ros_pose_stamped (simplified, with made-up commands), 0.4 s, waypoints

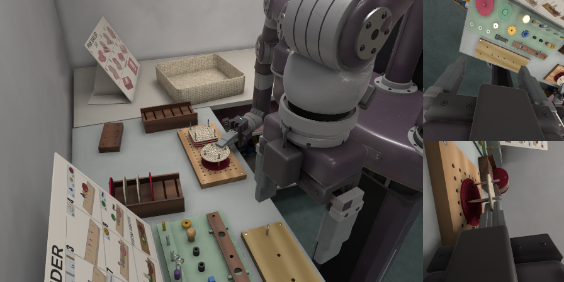R 162 -373 65, 95 30 -10, 9 2 100, 4. L 429 198 420, 0 0 -100, 0 -100 0, 94. Base. Camera 651 378 718, -42 -70 -58, -86 51 1
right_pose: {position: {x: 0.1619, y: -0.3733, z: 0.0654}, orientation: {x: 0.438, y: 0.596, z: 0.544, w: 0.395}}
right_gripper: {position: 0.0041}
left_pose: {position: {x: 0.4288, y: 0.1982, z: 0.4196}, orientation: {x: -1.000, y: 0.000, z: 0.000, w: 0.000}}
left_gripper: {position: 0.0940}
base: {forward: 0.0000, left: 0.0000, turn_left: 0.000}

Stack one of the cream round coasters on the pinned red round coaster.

right_pose: {position: {x: 0.1616, y: -0.3739, z: 0.0456}, orientation: {x: 0.451, y: 0.612, z: 0.526, w: 0.382}}
right_gripper: {position: 0.0001}
left_pose: {position: {x: 0.4289, y: 0.1981, z: 0.4195}, orientation: {x: -1.000, y: 0.000, z: 0.000, w: 0.000}}
